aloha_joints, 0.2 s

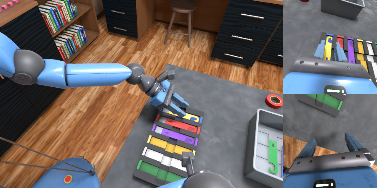R joints 14 10 106 0 -115 92, 468 -315 124, 0 0 -100, 96 -28 0, 94. L joints -14 23 55 50 -38 117, 670 -38 54, 56 -62 -55, -74 -67 0, 33. Torso joints 732. Camera 381 -310 616, 26 57 -78, 89 -45 -3
[-0.243, 0.400, 0.968, 0.870, -0.661, 2.038, 0.35, 0.253, 0.168, 1.846, 0.002, -2.011, 1.607, 1.00, 0.732]

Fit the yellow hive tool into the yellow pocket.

[-0.242, 0.407, 0.947, 0.884, -0.652, 2.020, 0.35, 0.252, 0.168, 1.845, 0.002, -2.011, 1.608, 1.00, 0.732]
